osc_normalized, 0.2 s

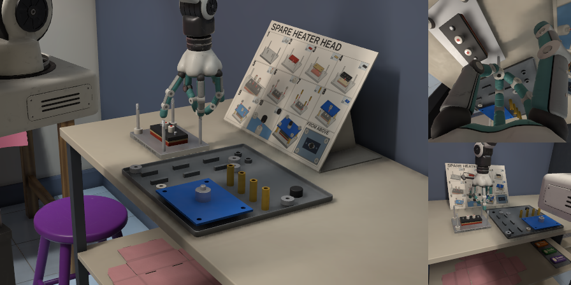R 594 120 105, 3 0 -100, -4 -100 0, 17, tips 0 -16 146, 89 -29 145, 9 13 147, -11 14 146, -89 -29 145. Base. Camera -484 -1125 645, 63 69 -36, 74 -67 1

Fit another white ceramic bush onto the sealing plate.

[0.001, 0.001, -0.089, 0.000, 0.000, 0.000, 0.98, 0.000, 0.000, 0.000, 0.000, 0.000, 0.000, 0.000, 0.000, 0.000, 0.000, 0.000, 0.000, 0.000, 0.000, 0.000, 0.000, 0.000, 0.000]
